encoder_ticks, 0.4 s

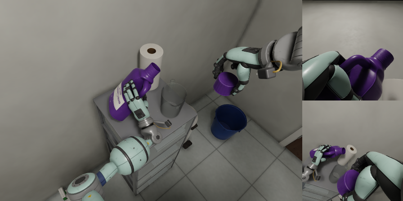R joints 110 16 -75 98 83 -84 51, 494 73 438, 0 0 -100, 83 55 0, 51, tips 16 11 125, 24 77 125, 6 76 126, -10 44 55. L joints 28 40 -54 91 -74 -84 143, 632 347 181, 96 27 -4, 11 -54 -83, 82, tips 17 5 125, 18 -94 127, 3 -91 126, -12 -91 122. Torso joints 500. Camera 102 260 838, 59 2 -81, 13 -99 6
3302,2228,1200,3161,2992,1089,2632,51,16,11,125,24,77,125,6,76,126,-10,44,55,2371,2503,1433,3088,1208,1091,3678,82,17,5,125,18,-94,127,3,-91,126,-12,-91,122,500

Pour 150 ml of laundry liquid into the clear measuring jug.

3303,2230,1201,3164,2992,1088,2634,36,17,24,123,24,72,125,5,70,124,-10,44,55,2377,2509,1406,3080,1164,1108,3643,67,11,-44,121,20,-74,129,5,-78,125,-12,-87,122,500
